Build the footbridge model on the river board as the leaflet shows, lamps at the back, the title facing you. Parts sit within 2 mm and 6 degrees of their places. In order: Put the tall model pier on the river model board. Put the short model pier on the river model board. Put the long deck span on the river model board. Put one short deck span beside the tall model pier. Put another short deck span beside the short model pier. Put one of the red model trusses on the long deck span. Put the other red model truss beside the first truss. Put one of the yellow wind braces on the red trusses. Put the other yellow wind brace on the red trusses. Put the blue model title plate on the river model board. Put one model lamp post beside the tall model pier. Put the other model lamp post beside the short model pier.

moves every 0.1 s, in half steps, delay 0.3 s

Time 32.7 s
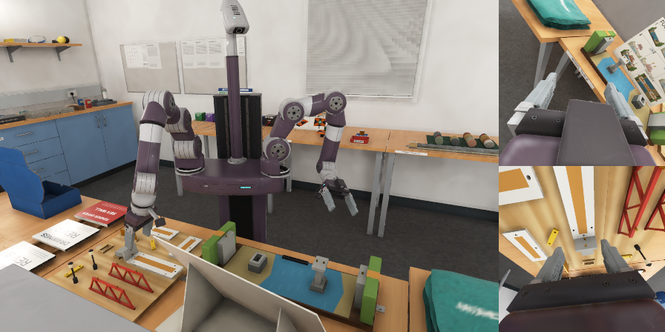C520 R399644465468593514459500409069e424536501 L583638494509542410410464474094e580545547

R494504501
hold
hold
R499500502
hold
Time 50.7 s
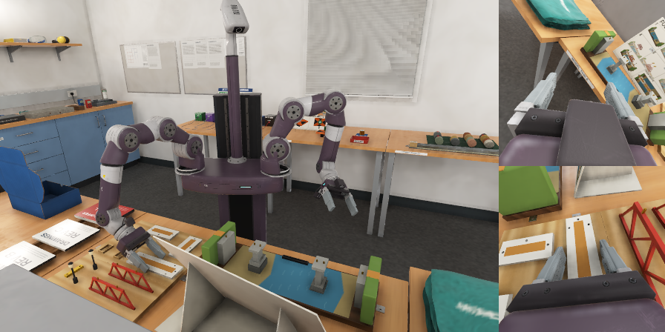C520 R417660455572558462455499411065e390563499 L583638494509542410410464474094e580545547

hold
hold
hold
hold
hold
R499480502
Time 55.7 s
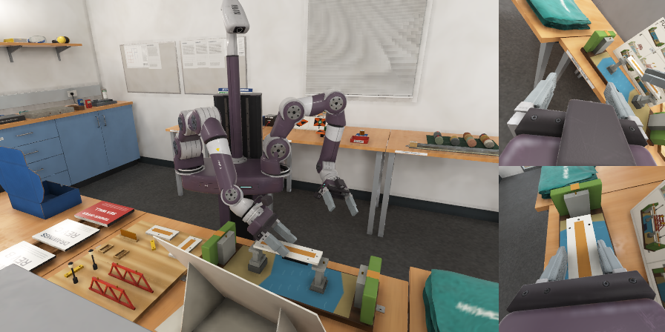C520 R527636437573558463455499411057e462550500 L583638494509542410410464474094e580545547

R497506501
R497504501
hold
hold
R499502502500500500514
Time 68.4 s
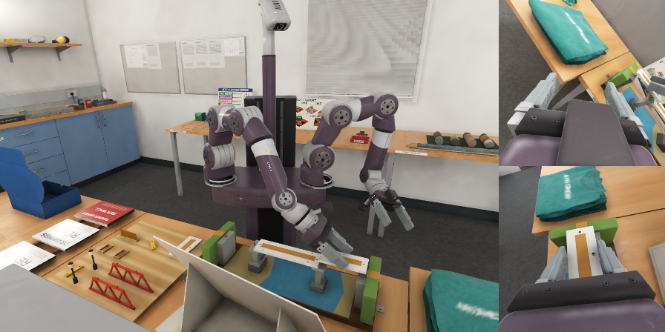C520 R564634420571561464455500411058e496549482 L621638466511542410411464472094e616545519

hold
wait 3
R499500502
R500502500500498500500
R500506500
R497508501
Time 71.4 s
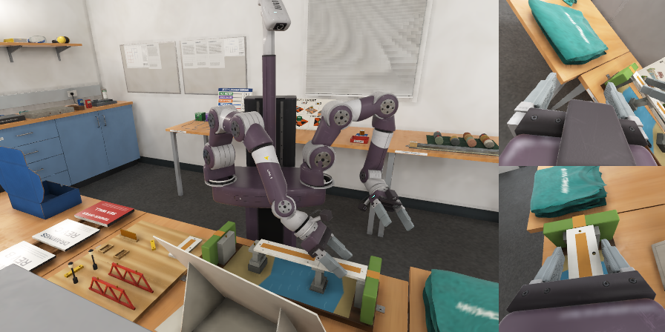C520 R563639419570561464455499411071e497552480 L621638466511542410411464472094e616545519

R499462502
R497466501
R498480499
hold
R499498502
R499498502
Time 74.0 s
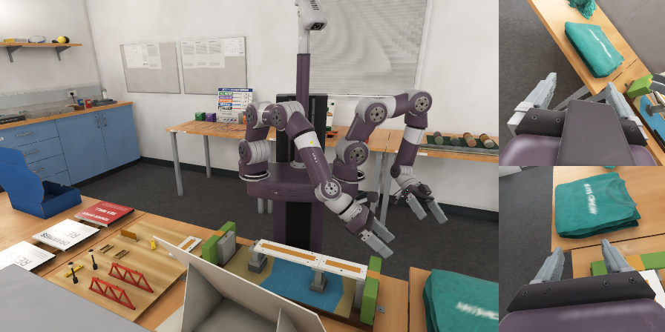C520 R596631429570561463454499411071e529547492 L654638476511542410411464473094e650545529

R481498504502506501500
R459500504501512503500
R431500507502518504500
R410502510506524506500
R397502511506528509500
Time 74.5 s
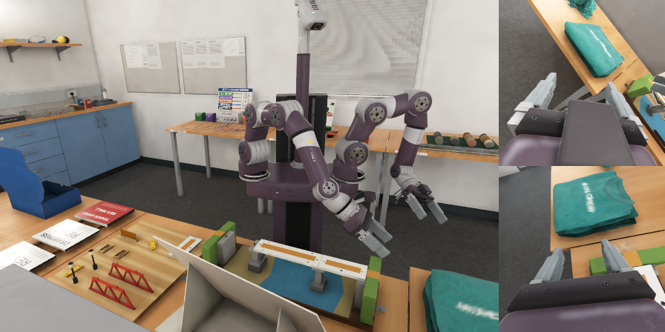C520 R594631429569562462452499412071e528546493 L654639476511542410411464473094e650545529

R390502514506528509500
R389502515506530509500
R389504515507530507500
R390504518507530507500
R389504520507530507500e468474529 Le498500499
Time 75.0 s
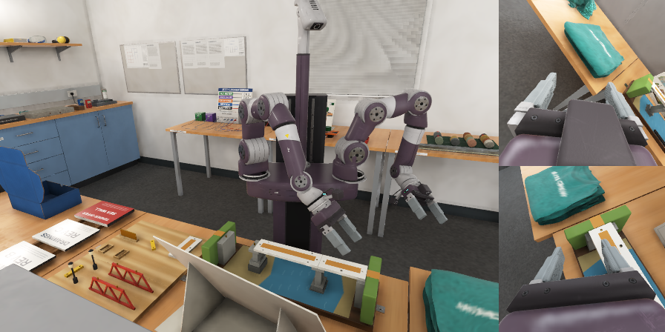C520 R568631432555567450433500426071e518541501 L654638476511542410411464473094e650545529

R390502521510532507500
R389502523510532507500
R390502525510532507500
R389502527508530506500
R389502530508530506500
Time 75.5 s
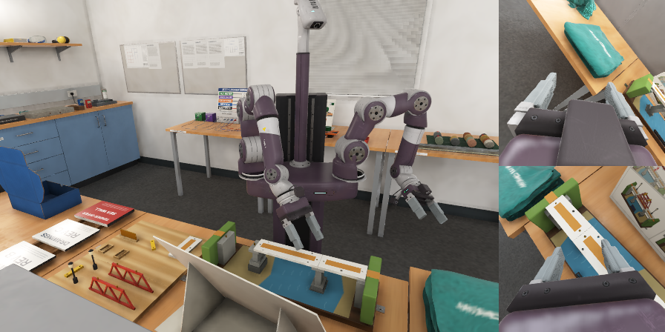C520 R538632438536573442415500447071e508535510 L654638476511541410411464473094e650545529

R392502532511532505500
R393502535511532505500
R394502537509532504500
R391502541511532502500
R393502542511532502500
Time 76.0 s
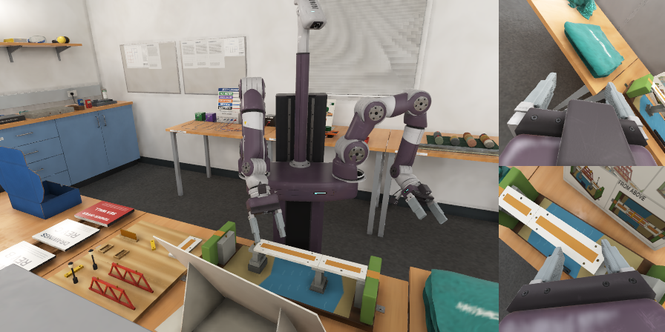C520 R510633446517579441404500473071e501529516 L654638476511542410411464473094e650545529

R396502544511532502500
R397502547511532502500
R398502550512532501500
R399502551512532501500
R399508551512530501500
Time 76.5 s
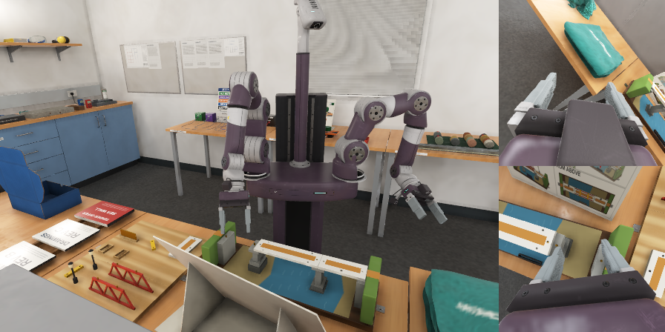C520 R482633457500584446400501501071e494524519 L654638476511542410411464473094e650545529

R402516550510530499500
R406532551510530499500
R416548547510526499500
R424556543510524499500
R435558536507522500500
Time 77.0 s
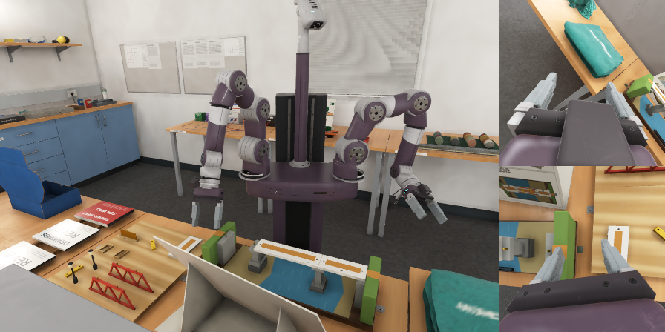C520 R456636471488589456404502528071e484522518 L654638476511542410411464473094e650545529

R455548525504514501500
R476536515503508502500
R489520505
hold
hold
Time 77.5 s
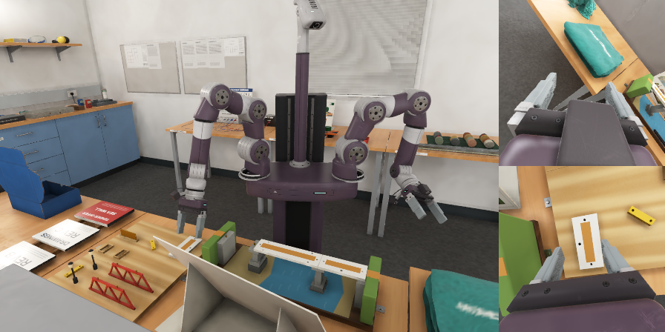C520 R440651481483592463410501544071e470532516 L654638476511542410411464473094e650545529

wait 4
R498500499
hold
hold
hold
R493506493
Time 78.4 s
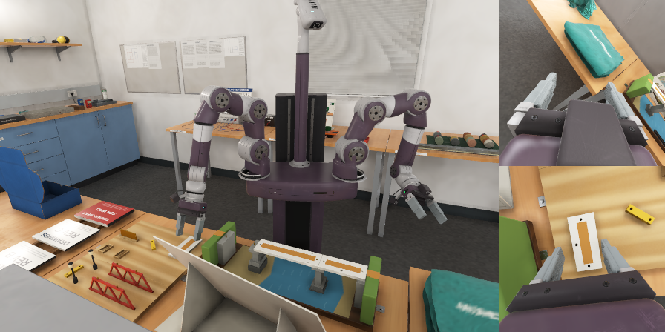C520 R439652481482592464411500545071e470535516 L654638476511542410411464473094e650545529

R487514487
R486526486503500499500
R487534487
R493532493
R498524499
R499512502
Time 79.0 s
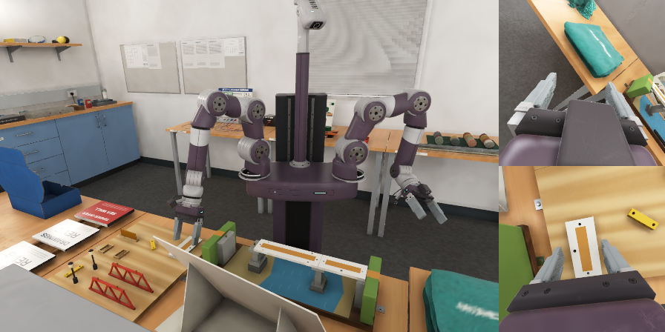C520 R436657478482592465411500545071e467538513 L654638476511542410411464473094e650545529

hold
hold
R500498500500500500494
hold
hold
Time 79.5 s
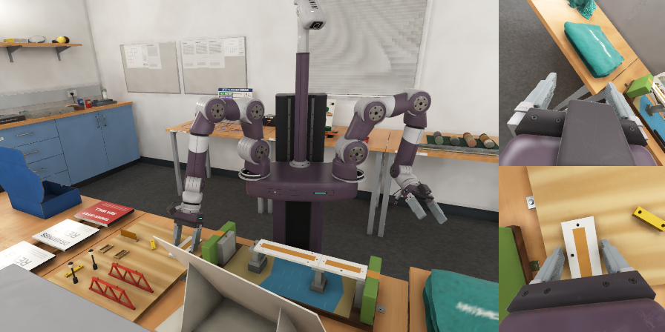C520 R436661478482592465411500545071e466543512 L654638476511542410411464473094e650545529

R500500500500500500481
hold
hold
hold
hold
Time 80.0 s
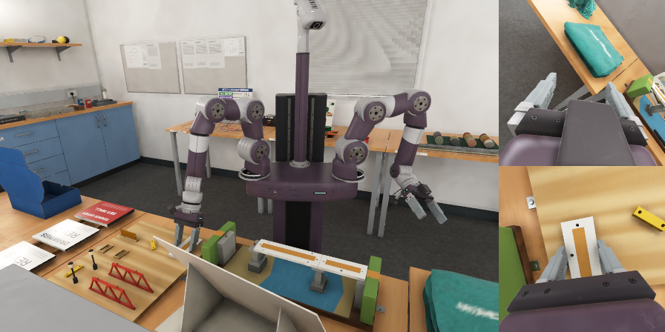C520 R436661478482592465411500545058e466543512 L654638476511542410411464473094e650545529

hold
R498482499
R501462496500502500500
R509446487500512500500
R519440474500524500500
R525438466500532500500
R527442463500534500500
R530444462501536498500
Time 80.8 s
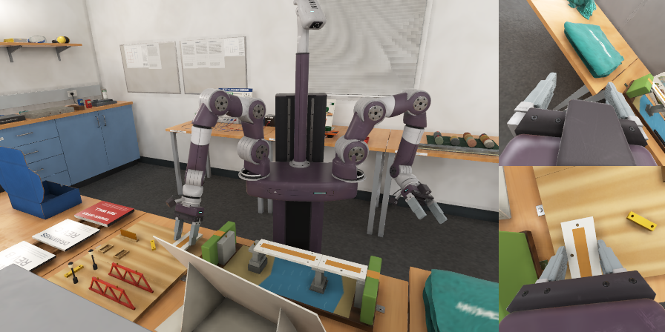C520 R437652476479592467414499551058e469537512 L654638476511542410411464473094e650545529

R532446463499538497500
R532456466498538499500
R533468469500536500500
R533480472500536500500
R535492475500536500500
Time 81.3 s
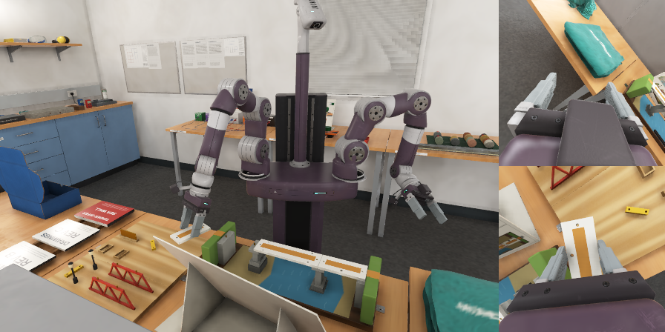C520 R445637466470592475436500577058e485529515 L654638476511542410411464473094e649545529

R536496478498536499500
R538498482499536497500
R539498488501536498500
R540496490500536500500
R542498492500536500500
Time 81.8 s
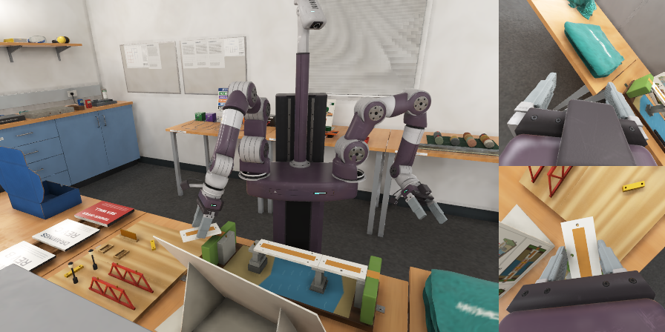C520 R455633459463592486465500594058e493532514 L654638476511542410411464473094e649545529

R542498494500536500500
R545496497498536499500
R548496500498536499500
R548498503501538498500
R547498505501536498500
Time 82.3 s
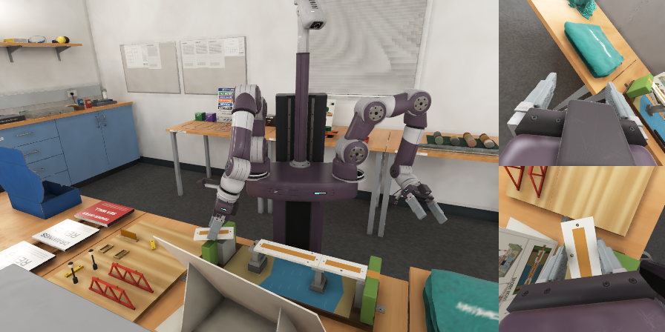C520 R467632457460592500499500600058e497534509 L654638476511542410411464473094e650545529

R549496506501536498500
R548498508500534500500
R539504507500528500500
R527510503499520497500
R513512502499512497500
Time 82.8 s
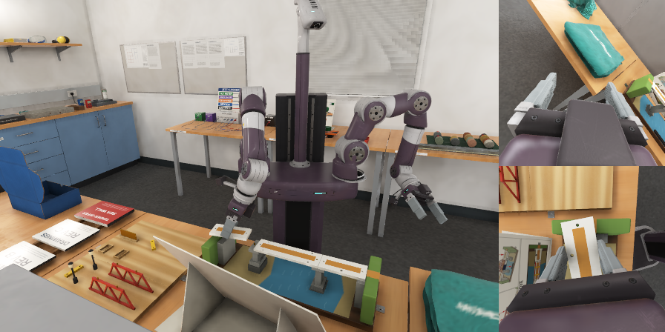C520 R481631458462592513533500594058e501535504 L654638476511542410411464473094e650545529

R502512501
R499510502
R497506501
R497502501
hold
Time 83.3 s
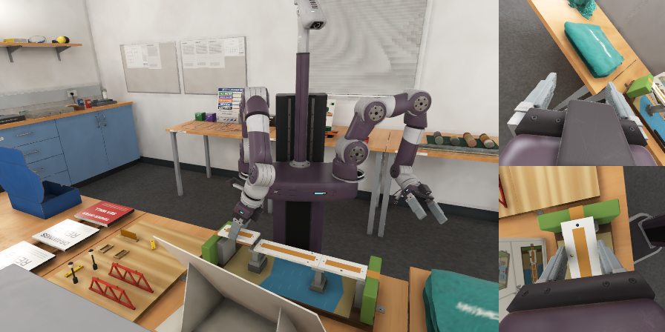C520 R486634458464592518545500589058e504535500 L654638476511542410411464473094e650545529

R499500502
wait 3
R501502498
R504506498e501498488 Le498500499
R503506499e502494487 Le497500498
R500506500e499496490 Le497500498
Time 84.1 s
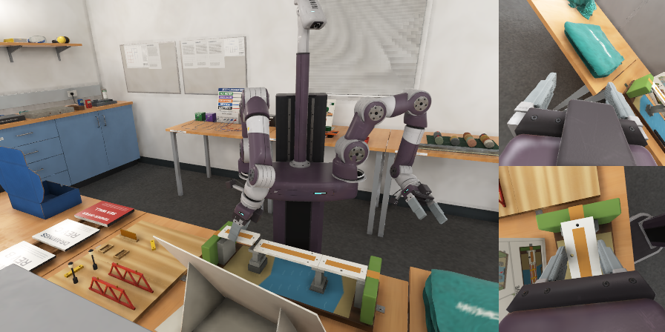C520 R486635458464592518545500589058e504536499 L654638476511542410411464473094e650545529

hold
hold
hold
hold
R499500502
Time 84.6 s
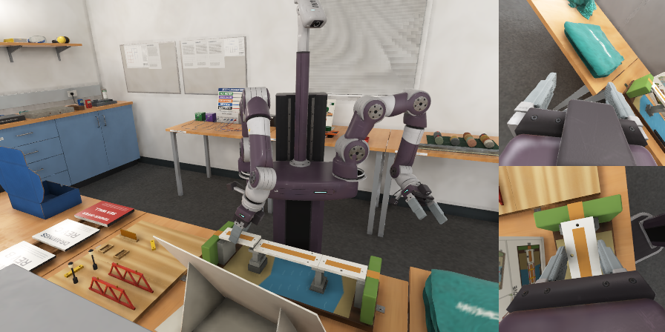C520 R486637458464592518545500589058e504535497 L654638476511542410411464473094e649545529

R499504502499500497500
R497508501
R497508501
R499508502
R499508502
R499508502
Re501492481
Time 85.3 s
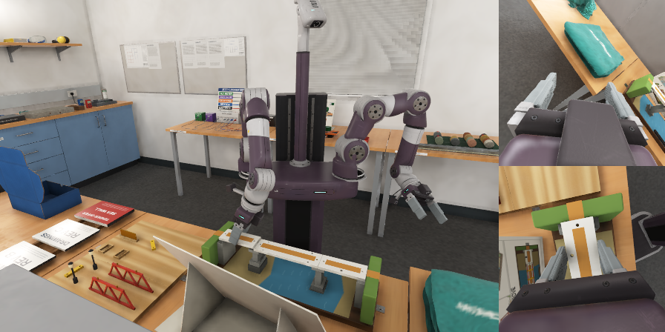C520 R486638458466592517545500589058e504536496 L654638476511542410411464473094e649545529

R499504502
hold
hold
R497500501500500500500
hold
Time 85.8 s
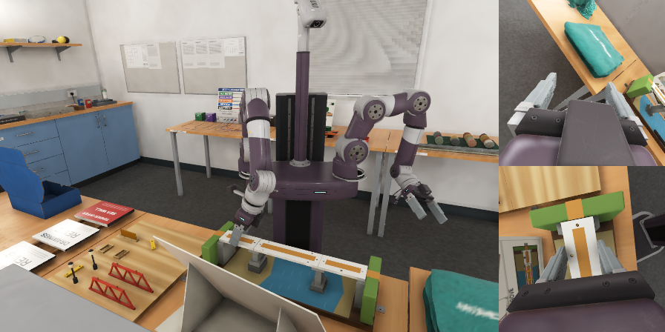C520 R486639458465592517545500589058e504536495 L654638476511542410411464473094e649545529

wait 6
R499500502500500500513
hold
hold
hold
hold
hold
R498482499
R498466499501498498500
R496466499501488498500
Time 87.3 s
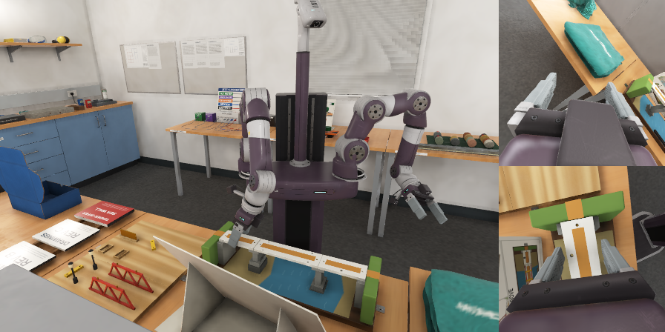C520 R486640458465592517545500589071e504536495 L654638476511542410411464473094e649545529

R494474498500476500500
R495486497500468500500
R495496497500464500500
R496500495500462500500
R496500495500462500500
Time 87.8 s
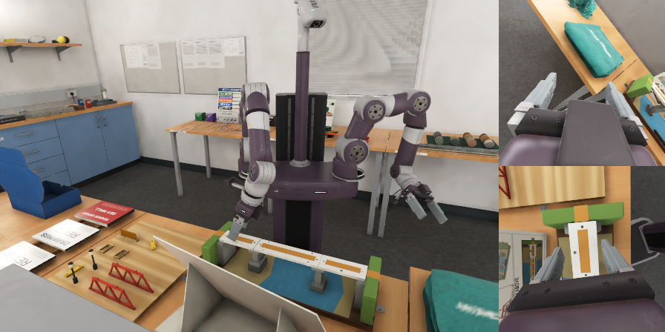C520 R486633457464592513534500594071e504532499 L654638476511542410411464473094e649545529

R493502496500462500500
R493500496500462500500
R495500497500462500500
R496500495498462499500
R496502495497464501500
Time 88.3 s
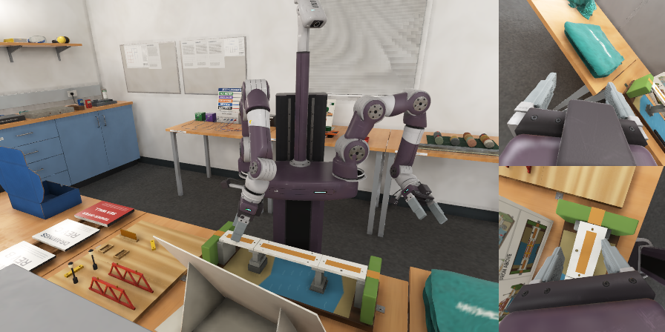C520 R485633456461592500498499600071e504530503 L654638476511542410411464473094e649545529

R496500495499464502500
R496500495500462500500
R496500495500462500500
R496500495500464500500
R498500496498464499490
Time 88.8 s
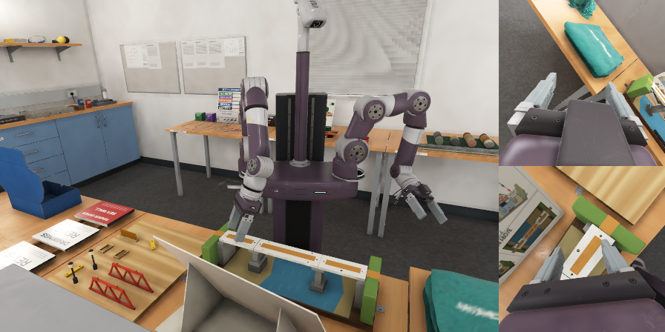C520 R484633455463592486464500593071e503528508 L654638476511542410411464473094e649545529

R498500496497462501500
R498500496499462502478
R498500496499462502500
R496500495497464501486
R498500496497464501500
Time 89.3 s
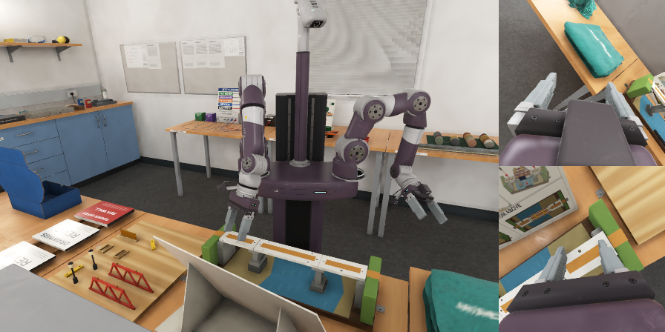C520 R484633453470592473433500575048e501526511 L654638476511542410411464473094e649545529

R499500494497464501492
R498500496498462499500
R498500496498462499500
R498502496497464501500
R498500496496464502500
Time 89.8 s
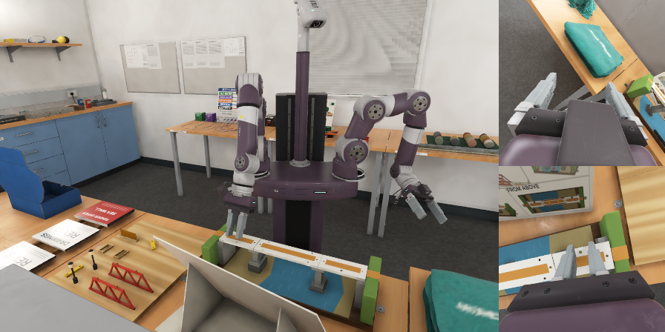C520 R483634452480591463412500547025e499525513 L654638476511542410411464473094e649545529

R498498496494464501500
R498500496496462499500e486502500
R498502496496462499500
R499500497496464499500
R499498497494464498500
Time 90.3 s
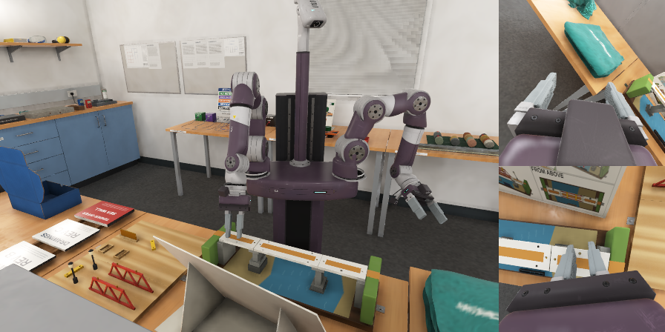C520 R483634451494589456401500514025e496524513 L654638476511542410411464473094e649545529

R498500496494462498500
R498500496494462498500e478504486
R498500496492464497500
R499500497492464497500
R498500499492464497500
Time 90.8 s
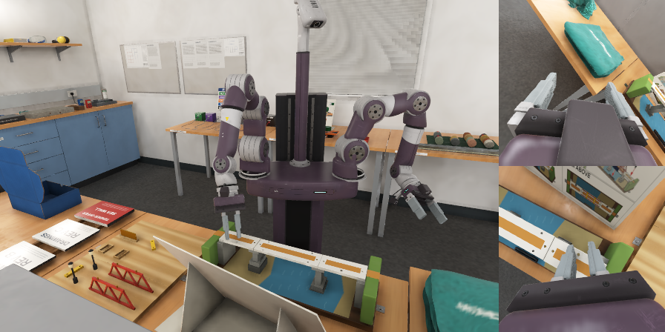C520 R483634450511587452402500478025e491526512 L654638476511542410411464473094e649545529

R497498498492464494500
R498498496490464493500
R497500498488466492500
R497500498489466491500
R498498499489466491500
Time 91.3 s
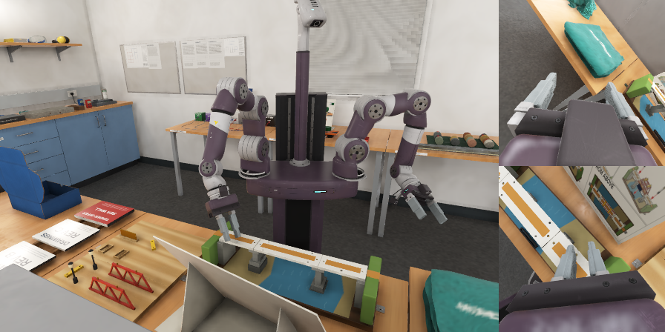C520 R482634449530583453416500446025e485528509 L654638476511542410411464473094e649545529

R497496498489466488500
R495496497487468484500
R495498497486472481500
R496496495486476478500
R493496496486480478500
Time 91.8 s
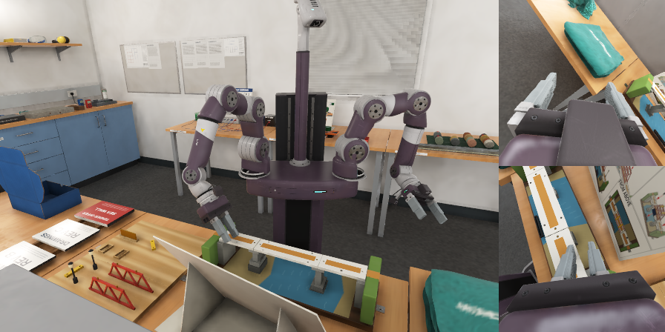C520 R482634448552575458437500422025e476533504 L654638476511542410411464473094e649545529

R493496496488486482500
R497496498492492487500
R498498499496496492500
hold
hold
